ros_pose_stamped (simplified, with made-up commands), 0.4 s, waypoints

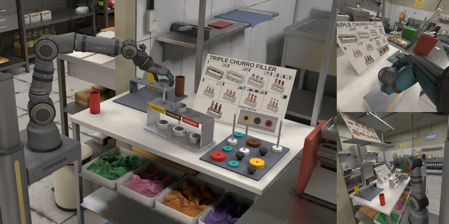R 432 -338 224, 51 11 -85, 22 -97 0, 48, tips 13 9 105, 17 70 105, 3 70 105. Base. Camera -1011 -1387 890, 74 53 -41, 59 -81 3
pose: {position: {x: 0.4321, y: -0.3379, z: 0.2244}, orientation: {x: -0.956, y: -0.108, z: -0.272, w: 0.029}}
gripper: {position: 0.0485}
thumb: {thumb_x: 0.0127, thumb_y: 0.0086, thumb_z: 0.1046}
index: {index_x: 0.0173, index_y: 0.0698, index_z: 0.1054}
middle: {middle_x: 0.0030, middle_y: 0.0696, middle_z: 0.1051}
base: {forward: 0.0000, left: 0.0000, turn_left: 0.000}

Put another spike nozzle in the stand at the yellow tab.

pose: {position: {x: 0.4306, y: -0.3386, z: 0.2039}, orientation: {x: -0.956, y: -0.108, z: -0.271, w: 0.029}}
gripper: {position: 0.0340}
thumb: {thumb_x: 0.0135, thumb_y: 0.0255, thumb_z: 0.1027}
index: {index_x: 0.0169, index_y: 0.0574, index_z: 0.1043}
middle: {middle_x: 0.0033, middle_y: 0.0638, middle_z: 0.1043}
base: {forward: 0.0000, left: -0.0002, turn_left: 0.000}
